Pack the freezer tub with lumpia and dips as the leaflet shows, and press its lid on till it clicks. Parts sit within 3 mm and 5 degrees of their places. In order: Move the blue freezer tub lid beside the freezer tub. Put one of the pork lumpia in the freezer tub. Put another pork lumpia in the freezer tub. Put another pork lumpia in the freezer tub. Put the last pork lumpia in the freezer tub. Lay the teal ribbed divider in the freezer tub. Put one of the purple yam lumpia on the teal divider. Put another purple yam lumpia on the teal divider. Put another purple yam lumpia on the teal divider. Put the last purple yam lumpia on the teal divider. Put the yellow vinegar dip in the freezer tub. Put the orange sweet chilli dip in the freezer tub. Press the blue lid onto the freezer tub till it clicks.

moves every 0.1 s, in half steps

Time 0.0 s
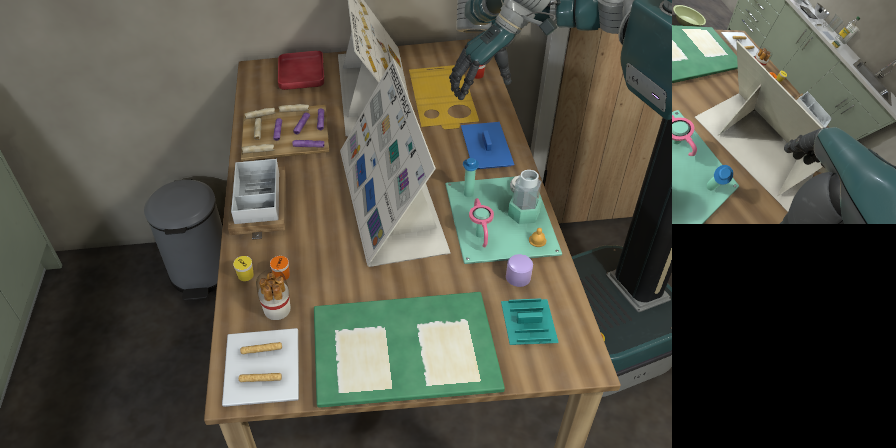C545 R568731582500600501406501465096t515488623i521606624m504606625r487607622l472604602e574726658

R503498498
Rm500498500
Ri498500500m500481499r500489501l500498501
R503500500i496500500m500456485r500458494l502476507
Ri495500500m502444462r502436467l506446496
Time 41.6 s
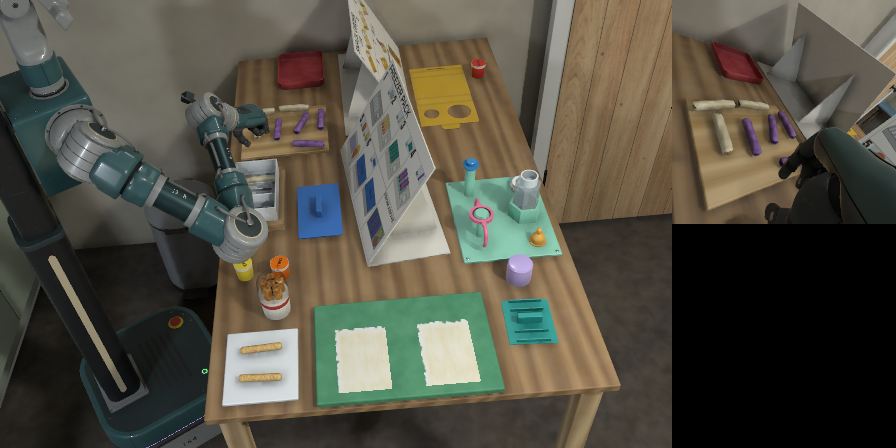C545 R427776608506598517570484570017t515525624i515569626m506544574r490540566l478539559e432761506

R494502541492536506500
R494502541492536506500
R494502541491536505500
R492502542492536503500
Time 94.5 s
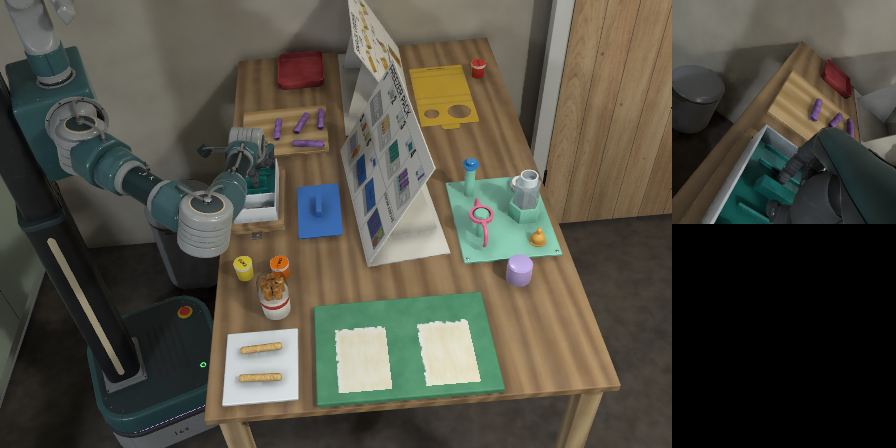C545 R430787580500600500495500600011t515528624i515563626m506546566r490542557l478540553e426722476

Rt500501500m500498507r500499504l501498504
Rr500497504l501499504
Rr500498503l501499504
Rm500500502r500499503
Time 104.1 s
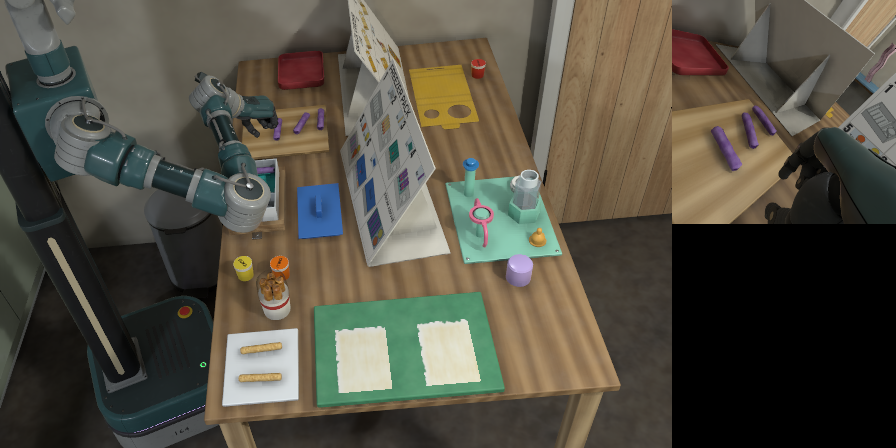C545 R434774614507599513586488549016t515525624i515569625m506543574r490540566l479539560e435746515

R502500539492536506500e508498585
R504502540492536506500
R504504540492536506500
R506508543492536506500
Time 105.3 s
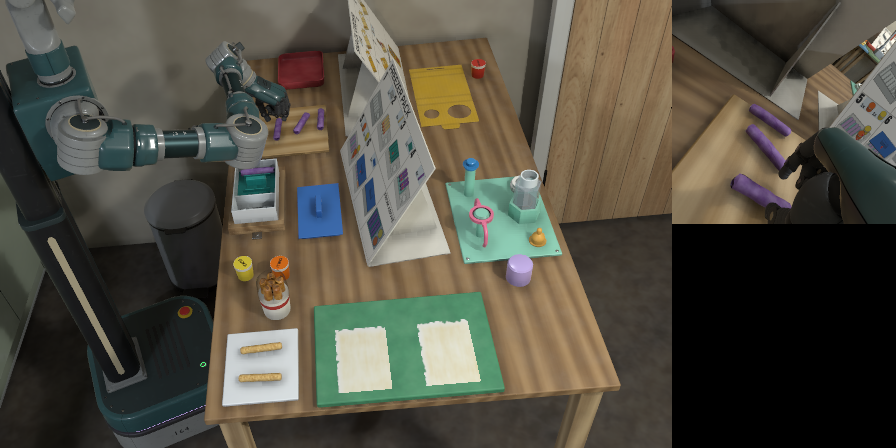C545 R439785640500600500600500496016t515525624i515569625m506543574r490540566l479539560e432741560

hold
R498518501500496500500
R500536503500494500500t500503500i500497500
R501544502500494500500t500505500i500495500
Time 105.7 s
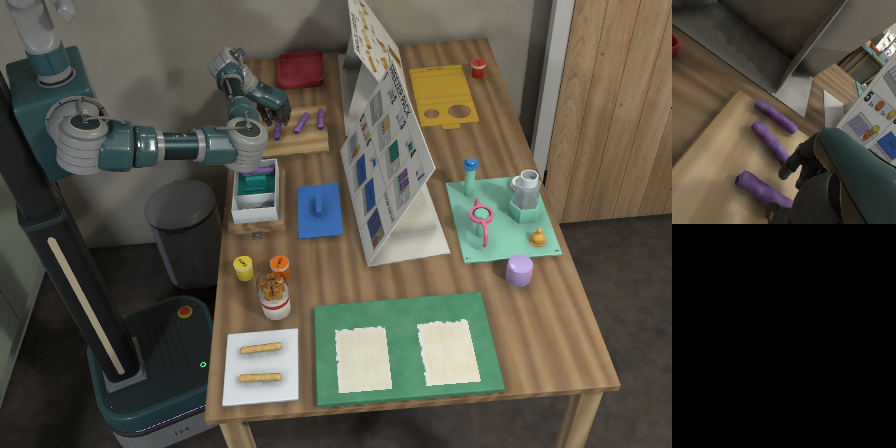C545 R439789640500600500600500498015t515525624i515568625m506543574r490540566l479539560e431743559

R500540500500494500500i500495500
R497524500t500504500i500495500
R497508500t500503500i500495500
Rt500503500i500495500
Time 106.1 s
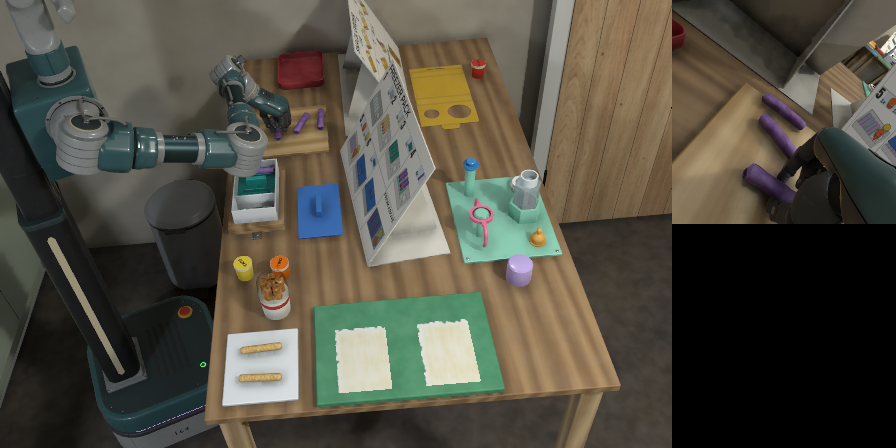C545 R439794640500600500600500501008t515531624i515563626m506543574r490540566l479539560e431746558

Rt500503500
Rt500502499i500495498l500500499
Rt501506498i502492497m500500497r500500497l500500497
Ri501492497
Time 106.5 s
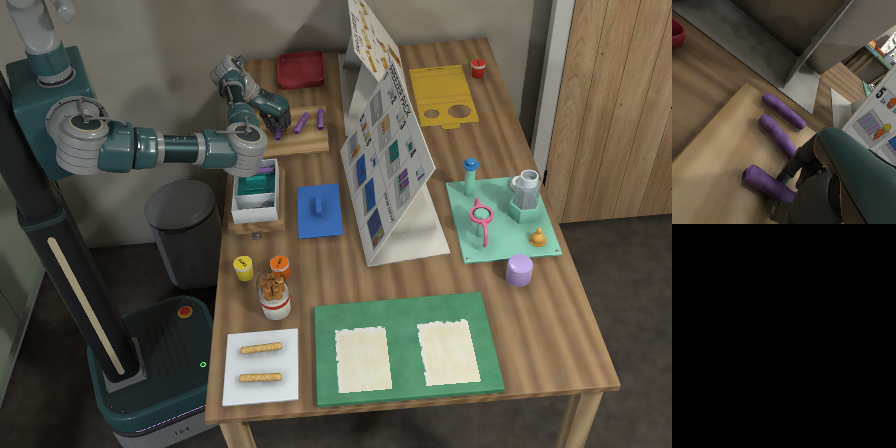C545 R439795640500600500600500501006t515531624i516560625m506544573r490540564l479539558e431746558

Rt501508498i501493498m500500497r500500497
R497496500m500500497r500500497l501501498
R498476497m500500497l501501498
R498450491500498500500m500500497r500500497l501501498
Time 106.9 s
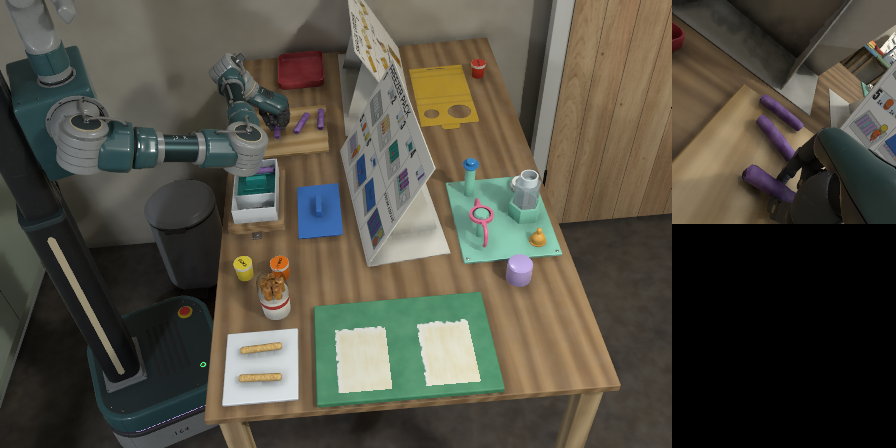C545 R439791639500600500600500501005t515531624i516560625m506544569r490540561l479540555e431745558

R494428476500488500500m500500497r500500497l500500498e524462476
R492420463498476501500
R491436456498468501500m500500497r500501498l500500498
R490462455498464501500
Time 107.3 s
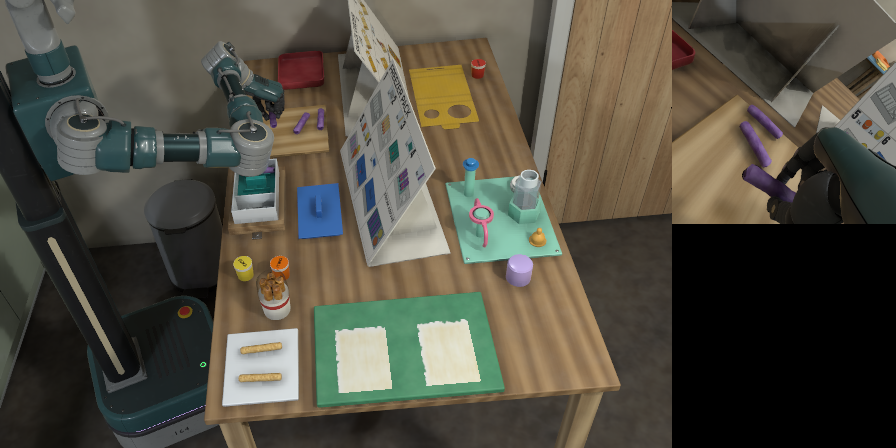C545 R438777631499600499598501519005t515532624i516560625m507544566r490541558l479540553e437738549

R491480456498460501500
R490488457497460502500
R491494459497462502500m500501499r500501499l500501499
R491498462498462501500e508488433
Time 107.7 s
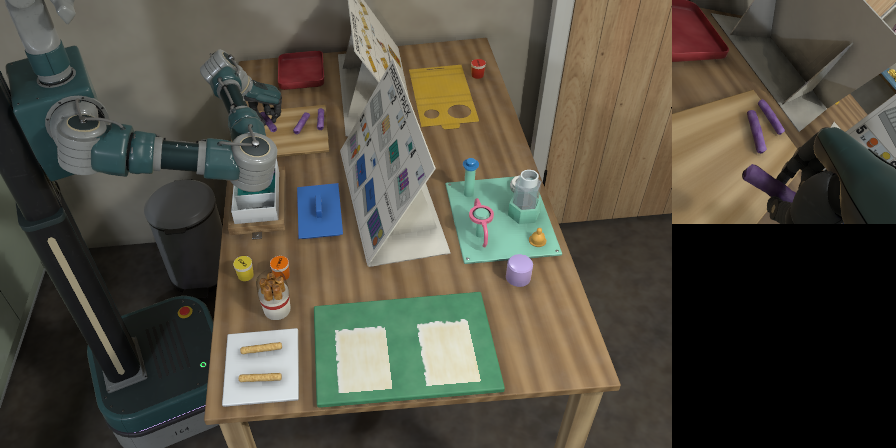C545 R436775622499600497588503547006t515532624i516560625m507544565r490542558l478541552e440736535

R489500460498460501500e506486429
R491498459498460501500
R491500459497462502500
R491500459497462502500
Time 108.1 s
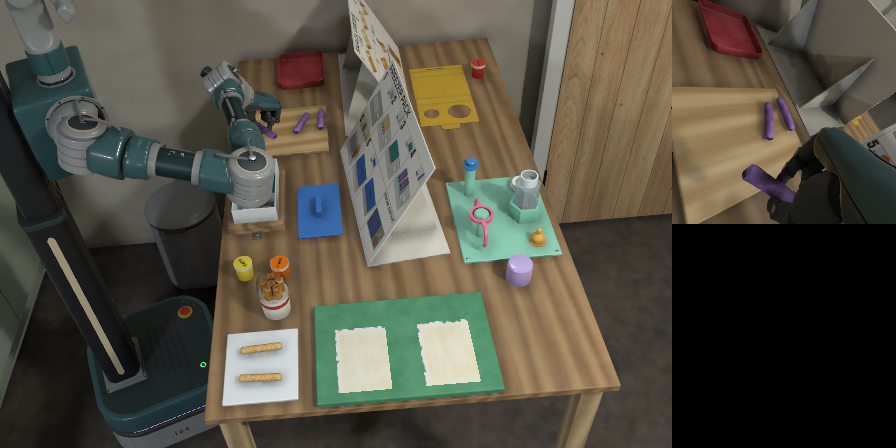C545 R435775613498600495571505570006t515532624i516560625m507545564r490542557l478541552e441733520

R489500460498462501500
R489498460498462501500
R491498459497460502500
R492498461497460502500
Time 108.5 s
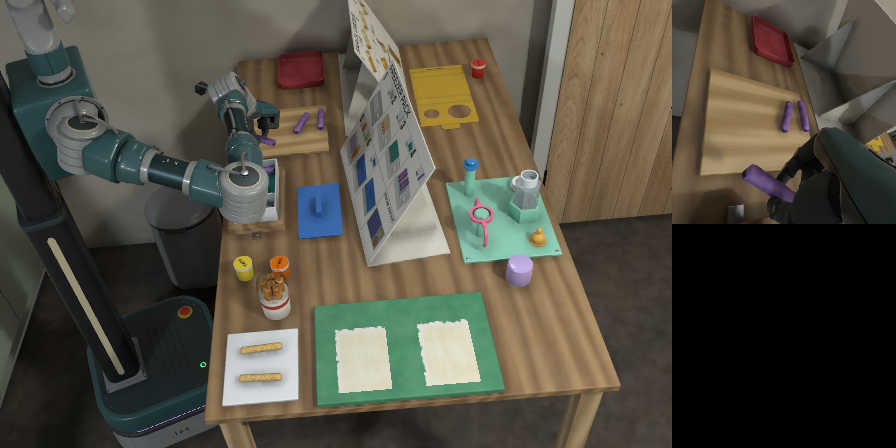C545 R433775605499600493551507586006t515532624i516560625m507545564r490542557l478541552e439731506

R492498461500462503500
R491500459498462501500
R489500460498462501500
R489500460497462502500
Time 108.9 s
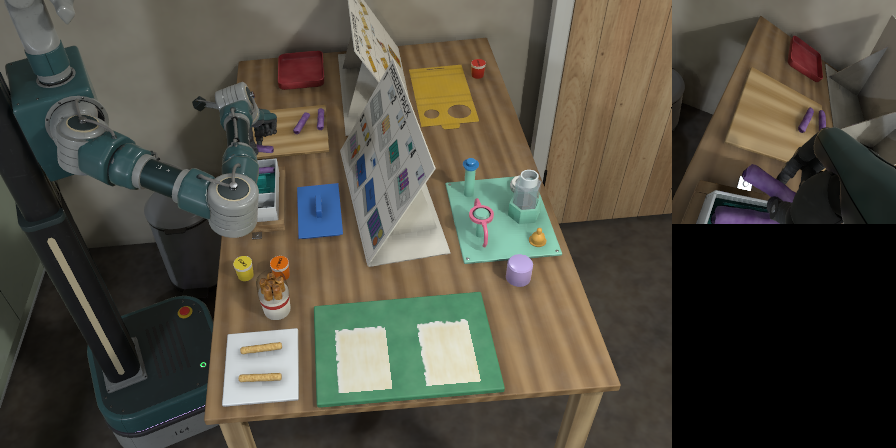C545 R431775595500600491521509597006t515532624i516560625m507545564r490542557l478541552e435729495

R491502459497462502500e484482457
R491506456498462501500
R491514459498472501500
R490520465498482501500
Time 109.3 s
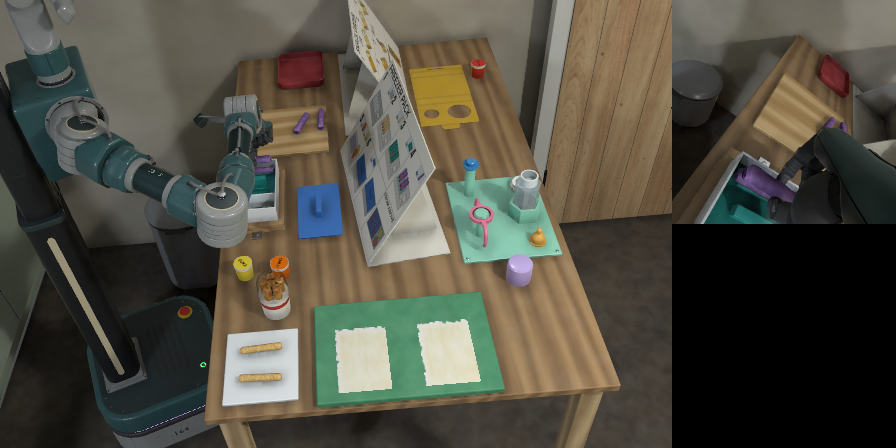C545 R430778586501599490498510599006t515532624i516560625m507545564r490542557l478541552e432726486

R494516479498490501500
hold
hold
hold
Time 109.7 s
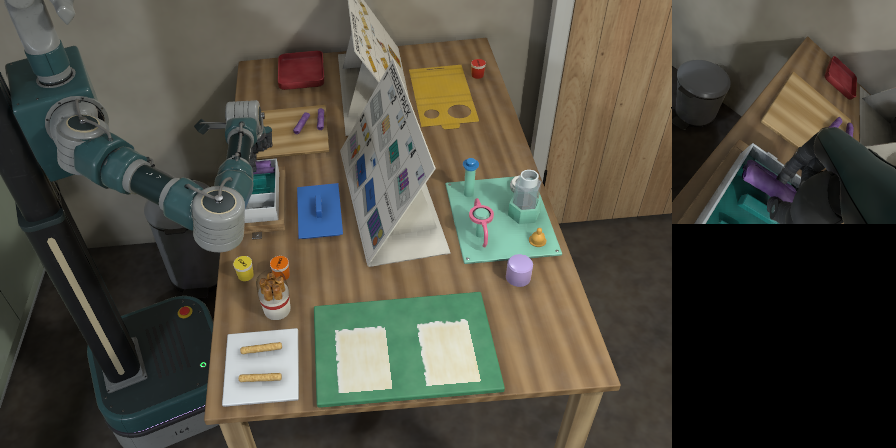C545 R429779584500599490494510599006t515532624i516560625m507545564r490542557l478541552e430727484

R497508500
R499516498
R500522497
R500518500t500506499i500495499
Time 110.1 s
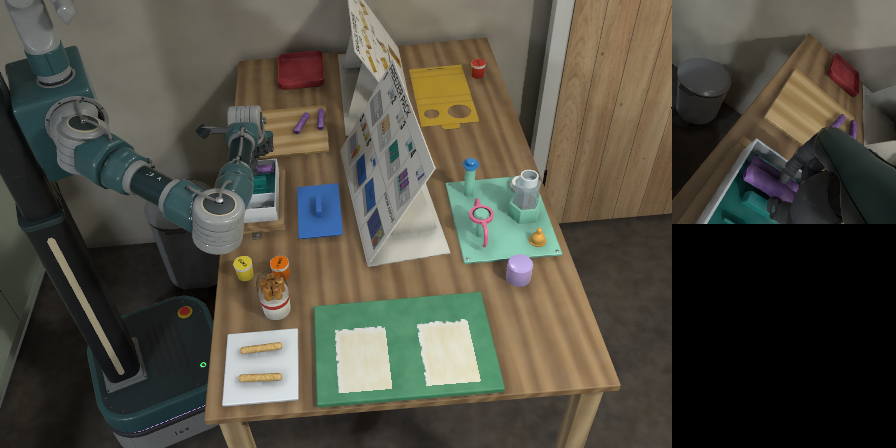C545 R430783584500599489495511599006t515532624i516560625m507545564r490542557l478541552e430728484

R498510501t500502500i500498500
Rt500499500i500501500
Rt500498500
Rt500498499i500502499
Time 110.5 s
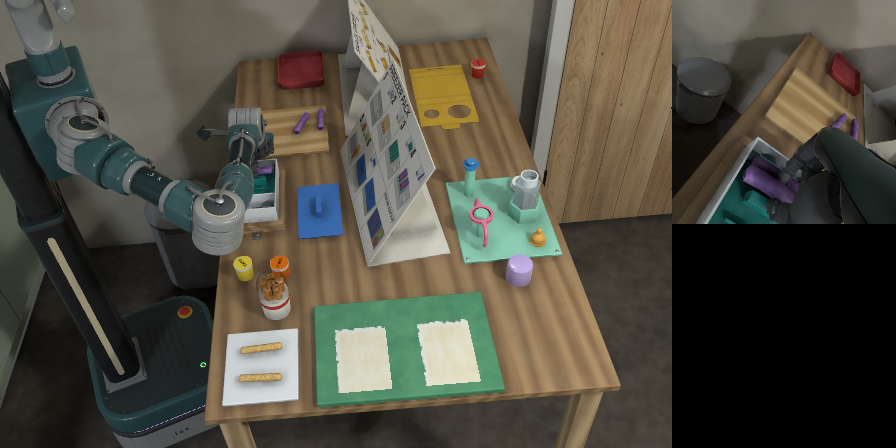C545 R430783584500599490494510599009t515530624i515562625m507545564r490542557l478541552e430728484

Rt500498500
hold
Ri499502500m500500502r500500502l500500502
Rm500499505l501498503
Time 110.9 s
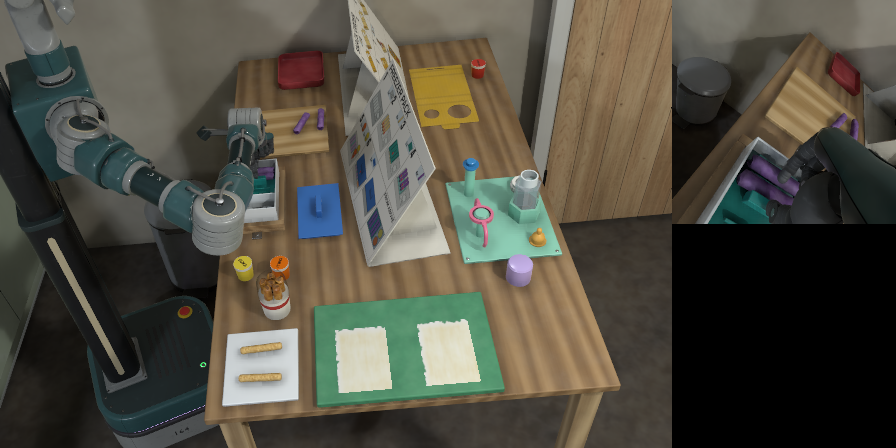C545 R430783584500599490494510599011t515528624i515564625m507545565r490542558l478541553e430728484

Ri500502500m500500505r500498506l501497503
Rm500499506r500499504l501498503
R498498501m500500505r500500504l500499503
Rm500499504r500500503
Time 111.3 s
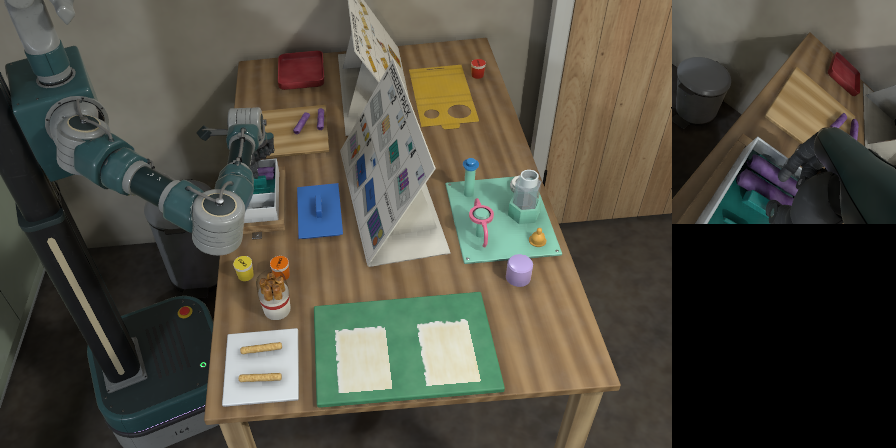C545 R430783584500599490494511599012t515528624i515566625m507544572r490541563l479539557e430728484

Rm499500502l500500502
Rm499500502
R496496501r500500502l500500501
R498476504500502500500m500500501l500500501
R499458508500506500500t500497500i499503500
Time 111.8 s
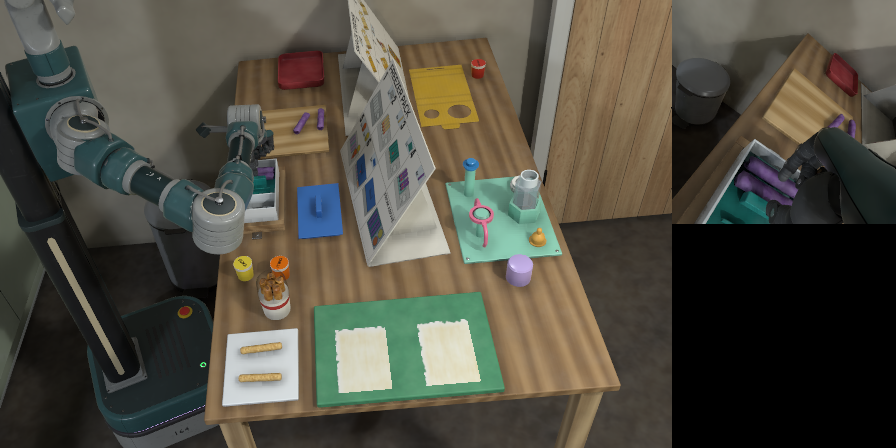C545 R430780584500599490496510599011t515528624i515566625m506543574r490540566l478538559e430728484

R503458520502518499500
R508470529502530499500
R511484534502536499500
R511494534500538497500
